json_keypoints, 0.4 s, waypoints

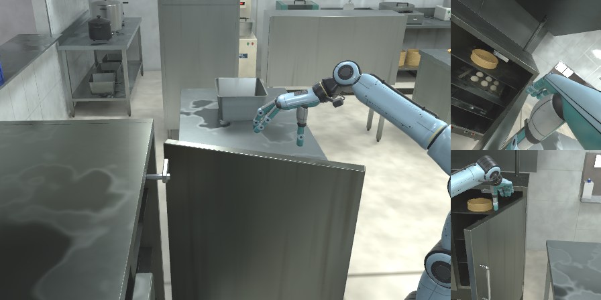R 522 417 407, 4 30 -95, 15 94 30, 114, tips 18 -13 147, 25 122 149, 4 125 149, -15 125 145, -34 123 122. Camera -694 673 965, 89 -7 -45, -7 -100 1
{"arm": {"points": [517.6, 380.6, 521.2, 512.2, 353.4, 386.5, 532.0, 479.8, 427.1], "thumb": [17.5, -12.8, 146.9], "index": [25.1, 122.3, 149.0], "middle": [4.5, 124.8, 149.4], "ring": [-14.9, 125.1, 145.0], "little": [-33.6, 122.8, 122.5]}}

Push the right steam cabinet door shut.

{"arm": {"points": [583.5, 338.7, 462.1, 577.8, 308.1, 328.2, 600.2, 435.1, 365.5], "thumb": [17.6, -12.9, 147.3], "index": [25.1, 124.2, 148.9], "middle": [4.5, 124.9, 149.3], "ring": [-14.8, 125.1, 145.0], "little": [-33.8, 122.7, 122.1]}}
